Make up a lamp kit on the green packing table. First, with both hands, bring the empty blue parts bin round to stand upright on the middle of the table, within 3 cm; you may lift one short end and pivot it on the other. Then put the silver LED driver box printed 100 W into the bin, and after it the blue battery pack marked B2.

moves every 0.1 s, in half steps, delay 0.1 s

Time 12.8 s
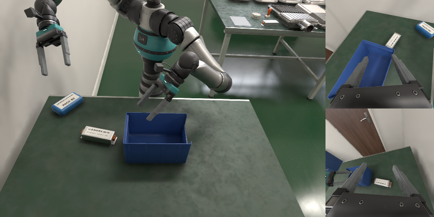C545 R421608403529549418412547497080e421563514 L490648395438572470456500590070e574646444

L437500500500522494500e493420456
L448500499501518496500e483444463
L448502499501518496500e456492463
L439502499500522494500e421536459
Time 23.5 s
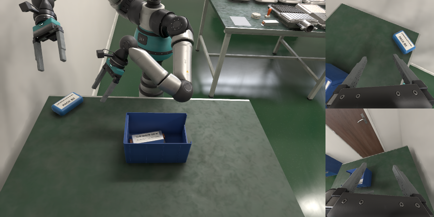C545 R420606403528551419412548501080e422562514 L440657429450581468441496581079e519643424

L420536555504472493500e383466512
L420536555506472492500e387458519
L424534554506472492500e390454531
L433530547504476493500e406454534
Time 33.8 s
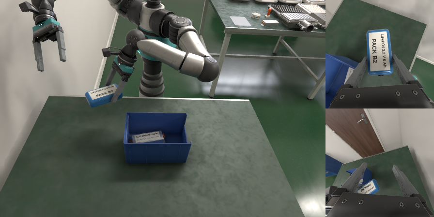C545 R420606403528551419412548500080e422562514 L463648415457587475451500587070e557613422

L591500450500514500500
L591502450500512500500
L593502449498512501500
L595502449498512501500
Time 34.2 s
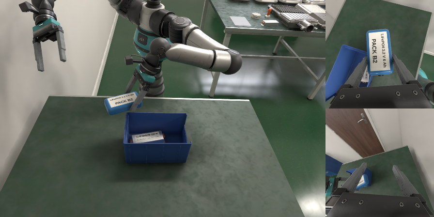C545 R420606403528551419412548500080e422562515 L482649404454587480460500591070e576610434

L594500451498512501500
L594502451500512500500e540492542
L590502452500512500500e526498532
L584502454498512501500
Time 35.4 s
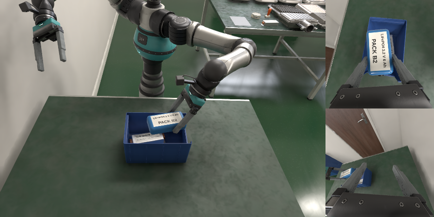C545 R420606403528551419412548500080e422562514 L517650385452587487475500597070e587607446

L502534499
L503550497
L505560496
L507564494
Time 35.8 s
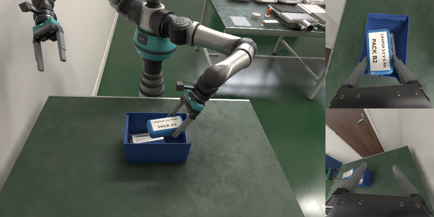C545 R420606403528551419412548500080e422562514 L517659384451587488476500597070e587607446

L510562493
L508556493500500500500
L508550493
L505542496
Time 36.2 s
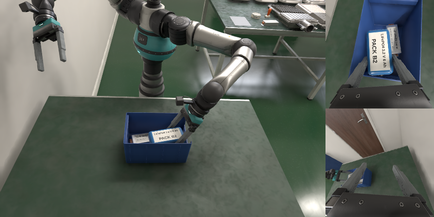C545 R420606403528551419412548500080e422562514 L519671383451587488476500597070e587608446

L504536499
L502530499
L500528500
L500526500
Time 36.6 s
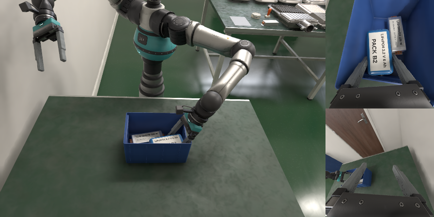C545 R420606403528551419412548500080e422562514 L520680383451586488476500597070e585609444

L500522500
L500516500
L500510500
L500504500
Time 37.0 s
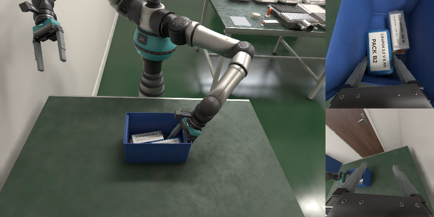C545 R420606403528551419412548500080e422562514 L520684383451587488476500597070e585609443

hold
hold
L500500500500500500514
L500500500499500498504
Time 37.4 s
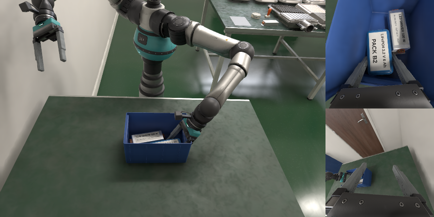C545 R420606403528551419412548500080e422562514 L519685383451586488476500597070e585609443

L502494501
L510484505
L516470506
L519456507
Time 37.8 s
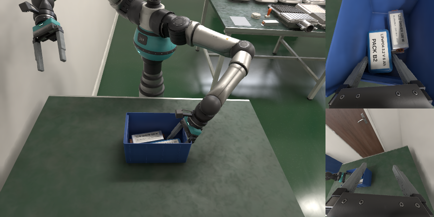C545 R420606403528551419412548500080e422562514 L521683383452587488476500597074e585609444

L514442506e518498524
L509430503
L501422504501500502500
L495414506
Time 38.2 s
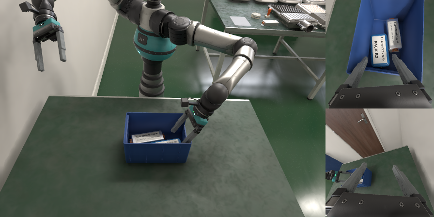C545 R420606403528551419412548500080e422562514 L523667384452587487476500597074e589607449

L494416516
L493428531502500499500
L494444550502500499504
L497462566
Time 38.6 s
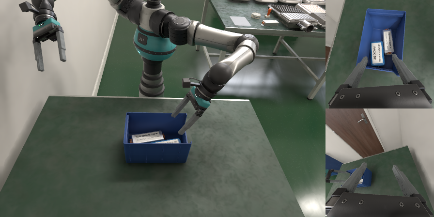C545 R420606403528551419412548500080e422562514 L522651391452587488475500597075e591605453

L500476571500500500505
L500486565e519498544
L499492546
L498496521
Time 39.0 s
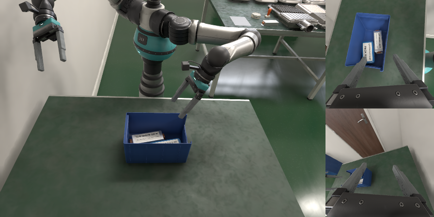C545 R420606403528551419412548500080e422562514 L522647403452587487475501597080e595604461

L499500504
hold
hold
L500500500
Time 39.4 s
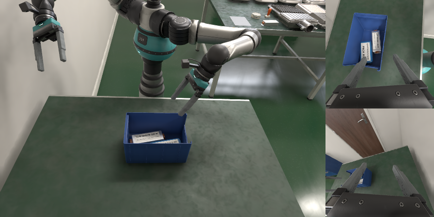C545 R420606403528551419412548500080e422562514 L523647404452587488475500597080e596604463

hold
hold
hold
hold
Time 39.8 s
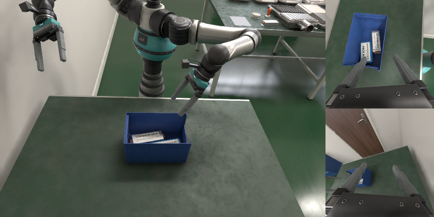C545 R420606403528551419412548500080e422562514 L522647404452587488475500597080e596604463

hold
hold
hold
hold
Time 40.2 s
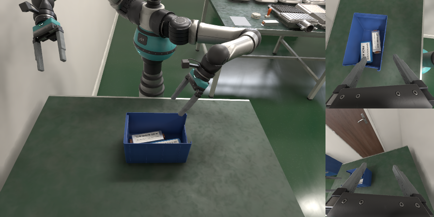C545 R420606403528551419412548500080e422562514 L522647404452587488475500597080e596604463

done
